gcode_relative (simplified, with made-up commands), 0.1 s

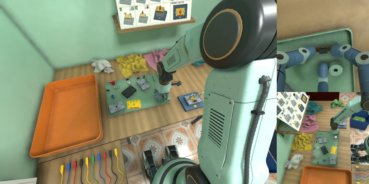R 400 -24 21, -2 -8 -100, -80 60 -4, 29, tips 0 -23 147, 20 12 147, -19 12 147. Base. Camera 47 197 633, 55 -10 -83, -18 -98 0

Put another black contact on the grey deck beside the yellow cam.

G91 G1 X0.0 Y0.0 Z0.0 A0.0 B0.0 C0.0 S21.9
M100 (thumb) 0.0 5.1 0.0
M100 (index) -5.1 -3.0 0.0
M100 (middle) 5.0 -3.1 -0.2
